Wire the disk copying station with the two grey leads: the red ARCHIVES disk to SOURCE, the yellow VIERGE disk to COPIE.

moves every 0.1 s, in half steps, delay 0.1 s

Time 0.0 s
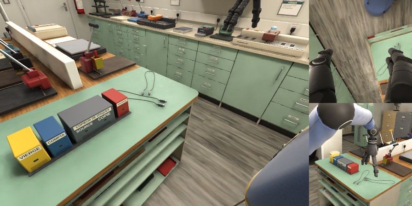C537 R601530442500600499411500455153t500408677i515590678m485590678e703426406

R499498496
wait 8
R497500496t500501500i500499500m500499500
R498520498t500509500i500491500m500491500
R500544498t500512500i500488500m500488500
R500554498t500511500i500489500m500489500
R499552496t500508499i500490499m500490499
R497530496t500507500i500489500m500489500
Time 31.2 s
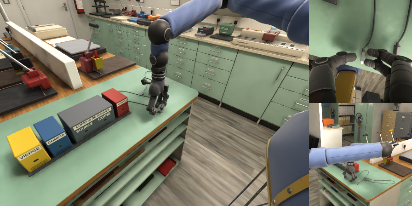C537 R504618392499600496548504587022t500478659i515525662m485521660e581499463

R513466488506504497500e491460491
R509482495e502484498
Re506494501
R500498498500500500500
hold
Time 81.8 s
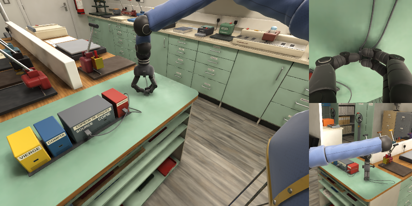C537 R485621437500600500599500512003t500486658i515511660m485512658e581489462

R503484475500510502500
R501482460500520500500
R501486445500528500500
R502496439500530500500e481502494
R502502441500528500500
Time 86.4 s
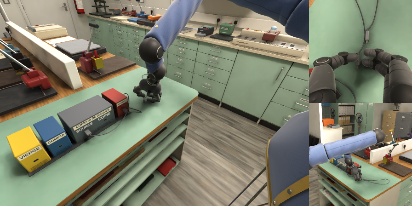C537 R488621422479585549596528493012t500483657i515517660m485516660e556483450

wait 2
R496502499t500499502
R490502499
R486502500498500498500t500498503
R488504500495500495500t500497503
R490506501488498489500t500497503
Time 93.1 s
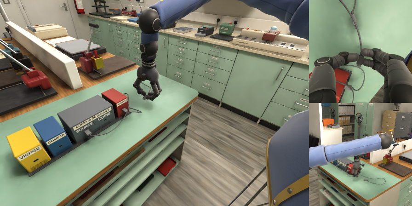C537 R491611410494600506588508453008t500484659i515511660m485517660e579484460

R487478421496568499500e441494478
R480482426498568500500e436494474
R472484427498570500500e434494473
R468486428496570501500e430480463
R463488432498568502500e430468457
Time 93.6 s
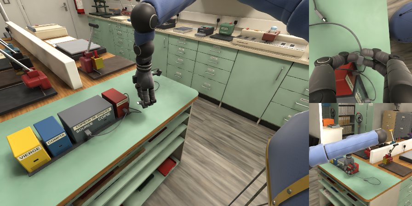C537 R487606390498600507541507409008t500484659i515511660m485517660e562480453

R459492435498568502500e432482459
R453496436498570502500e432504463
R447500436498568502500e430516463
R439506438498566502500e428522459
R433512438499562504500e426504447
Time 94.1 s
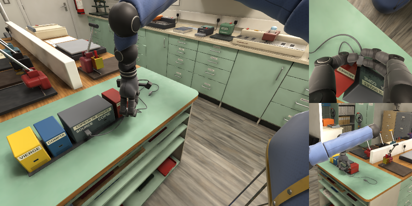C537 R475605372501600506477506403008t500484659i515511660m485517660e542476440

R435520448500550502500e430492441
R438522460500532502500e439506450
R450526474500516502500e458522471
R462526489e472524484
R481516496
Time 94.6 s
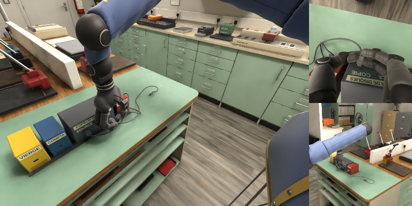C537 R458611360502600506441506419008t500484659i515511660m485517660e524478426

hold
R501496496
hold
hold
R500498498
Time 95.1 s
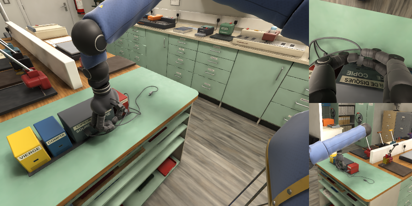C537 R456613360502600506441506419008t500484659i515511660m485517660e522479425

hold
hold
hold
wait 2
R498496500
R497496504
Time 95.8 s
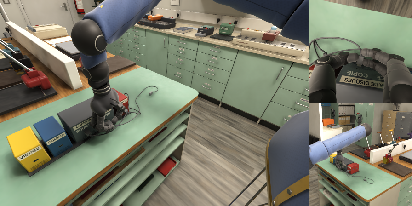C537 R455614360501600506441506419008t500484659i515511660m485517660e522479425

R493496507502502500500
R491498507
R493500505
R496502503
R498502500
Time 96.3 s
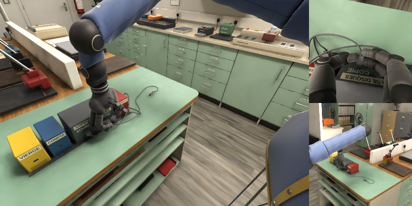C537 R453614362502600507441507420008t500484659i515511660m485517660e522480425

R498500500
R496498501
R494498503
R495498505
R493498505
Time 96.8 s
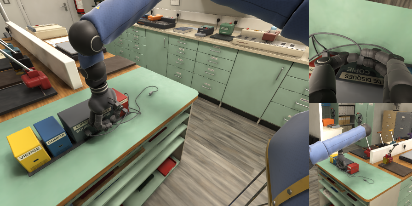C537 R453614363502600507441507420008t500484659i515511660m485517660e521480425

hold
R494496503
hold
hold
R493496505
R491496507
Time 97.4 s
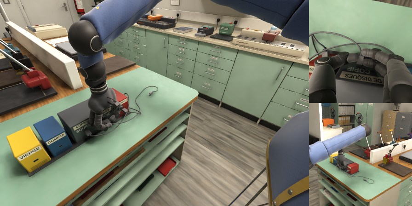C537 R452614363502600507441507420008t500484659i515511660m485517660e521480425

R489496508
R491498507
hold
hold
R496498501
R500498498
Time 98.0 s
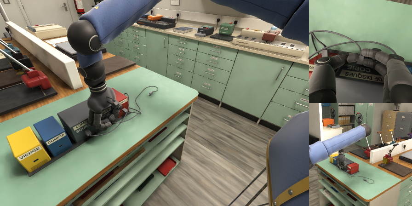C537 R451614364502600507441507420008t500484659i515511660m485517660e521481425

R501498496
R503498496
hold
hold
Rt500514491i500489493m500487493
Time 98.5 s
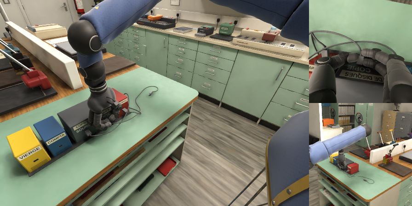C537 R451614364502600507441507420008t500484659i515511660m485517660e521481425

R502498498t500506495i500498496m500494496
Rt500496500i500507499m500502499
R502496498t500492501i500511500m500505500
R503488496t500492501i500511501m500506500
R505478493i500507501
R509466491t500499500i500502501m500502500e506480497
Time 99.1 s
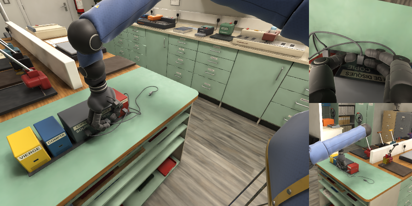C537 R452613364502600507441506420023t500477659i515522660m485522660e522480425

R511462490e510476501
R507474491i500499500m500499500e504490499
R503490496
hold
hold
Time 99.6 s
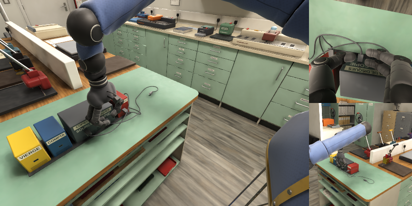C537 R453607362502600507441507420024t500476659i515522660m485522660e523476425

R519482504500494498500t500504500i500496500m500496500
R538468513499486496500t500505500i500495500m500495500
R557464535499472490500i500495500m500495500e544470528
R570472555498458486500t500501499i500499499m500499499e553470531
R574480569500448482500t500504497i500496498m500496498e550474530
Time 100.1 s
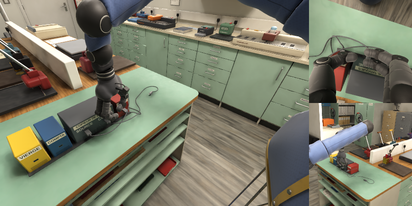C537 R463602368505600507454508411014t500481659i515518660m485517660e529471429

R572490573503444479500t500500499i500499499m500499499e539476519
R568494574505442479500t500502499i500496499m500497499e530474510
R564496570507442479500t500498501i500501501m500501501e521476503
R562498572511440480500t500501500i500499500m500499500e516476500
R558500573513440480500t500500501i500502501m500501501e512478498
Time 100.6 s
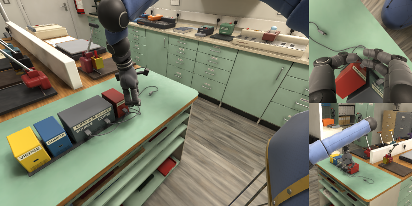C537 R481600389516597516508515401011t500482658i515515659m485516659e541463434

R558502573514442482500t500500501i500501501m500501501e512480498
R556506575516440484500e516484502
R555510579518442487500e521490507
R554514584521442489500e526496515
R550516588519446491500e535502523
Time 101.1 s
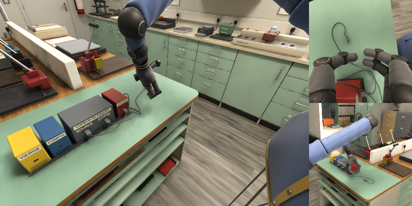C537 R496602411514592537560522423012t500482658i515516660m485516660e547458435

R544524589519450493500
R526532587516458498500
R504540578514468498500
R483540557508482499500
R470532532e487528506
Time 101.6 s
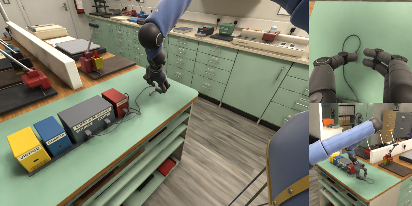C537 R502611434501585552585526454012t500482659i515516660m485516660e557462444

R480516513e486514498
R494504499502500502500e494510501
hold
R502496498
hold
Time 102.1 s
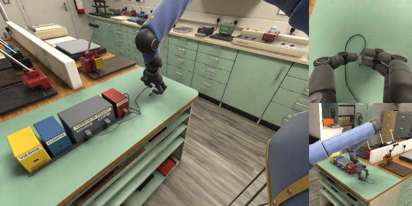C537 R498614437500585553585528455012t500482659i515516660m485516660e555465444

hold
hold
hold
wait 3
R502506498
R502516498
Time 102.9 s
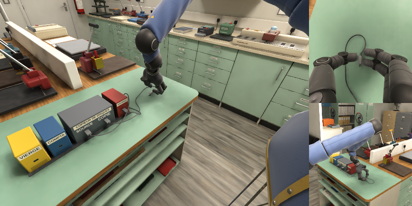C537 R498615437500585553585528456012t500482659i515516660m485516660e555465444

R502522498
R501524496500502500500
R501518496
R502510498
hold
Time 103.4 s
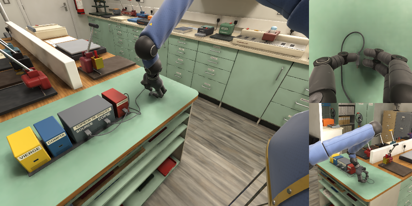C537 R498620437501585553585527455012t500482658i515516660m485516660e552470444

hold
hold
R496502501
R490502503t500500502
R488502504498498498500
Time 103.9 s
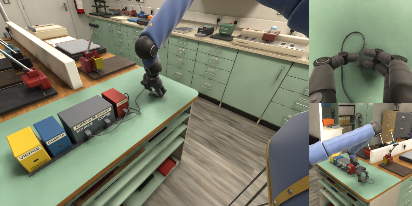C537 R498621438500585553585528455011t500483657i515516660m485516660e552470444

R490504503494498497500e523528523
R492506503483498496500e552542541
R497506504475500495500t500500501e567538546
R497502506469502496500e577540546
R499502504465504497500t500501500e579552546
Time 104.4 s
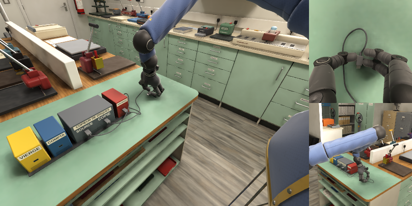C537 R495622439503591540586518452013t500481660i515516660m485516660e561475451

R499502504462506499500t500501499
R499504504460508503500
R500506502467508512500e588554537
R504508499476506517500t500501499e600568539
R504508499482502519500t500501499e595572534
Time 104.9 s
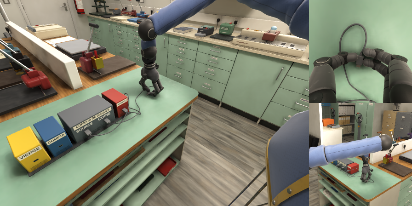C537 R495624439501600510582504444013t500482659i515516660m485517660e582487461

R504510501486500516500i500496500e578564524
Ri500495500e546544514
Rt500500501
R500508498500500502500i500496501
Ri500496501
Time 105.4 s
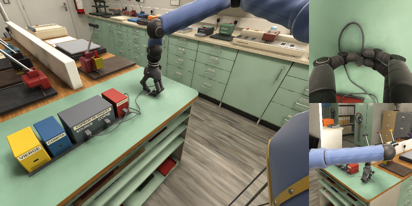C537 R495625439493600501582507443011t500481658i515513659m485517660e597498466

hold
Ri500496501
Rt500502499i500500501m500499500
Rt500507497i500497499m500495499
Rt500511494i500493497m500492497
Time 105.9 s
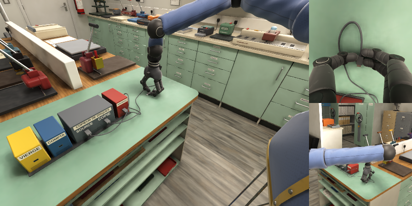C537 R495625439493600501582507443011t500481658i515511659m485517659e598498466

Rt500512494i500492497m500491496
Ri500492497
hold
R502504498500500500500
R502500498
R502492498
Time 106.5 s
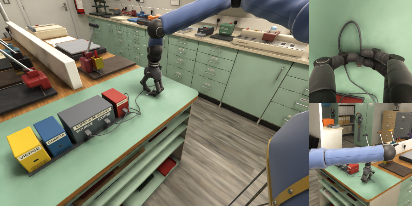C537 R495625439493600501582506443008t500483658i515510658m485516659e598499467

R502484498
R499476496504500499500
R499470496508500497500t500512494i500491496m500490496
R499468494509500495500
R499472496507500493500
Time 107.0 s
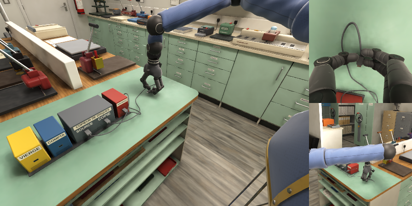C537 R495620439494600504582507443008t500483658i515511660m485517660e598496466

R502482498
Rm500489495
R502496498
R500496498502500500500
Re494498499
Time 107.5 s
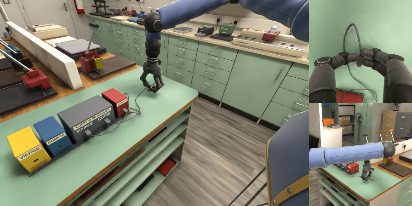C537 R495617439496600506582507443008t500484658i515511660m485517660e595494465

hold
hold
hold
hold
R515488474500504500500t500515491i500488493m500486493
R526480450500508500500t500516491
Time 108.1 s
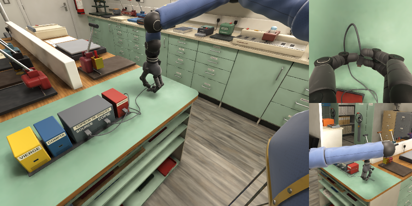C537 R495617439496600507582507443008t500484658i515511660m485517660e594493465

R529474428500514500500t500516490i500487493e504490499
R525470414498520500500m500485493e489488495
R516470405498526500500e475486493
R505476402498530500500e460486491
R495480400498532498500e437484484
